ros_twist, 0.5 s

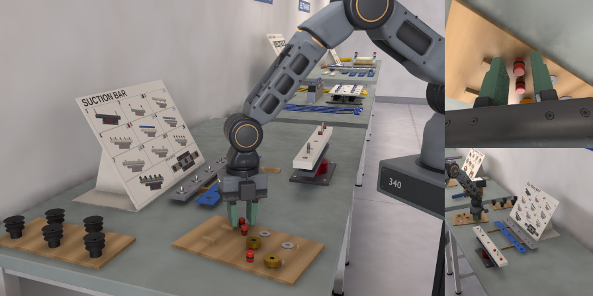R 534 -128 31, 0 0 -100, -98 21 0, 29. Base. Camera 927 611 416, -41 -87 -27, -91 42 0

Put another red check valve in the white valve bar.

twist: {linear: {x: 0.000, y: 0.000, z: 0.000}, angular: {x: 0.00, y: 0.00, z: 0.00}}
gripper: {position: 0.000}
cmd_vel: {linear: {x: 0.000, y: 0.000}, angular: {z: 0.000}}
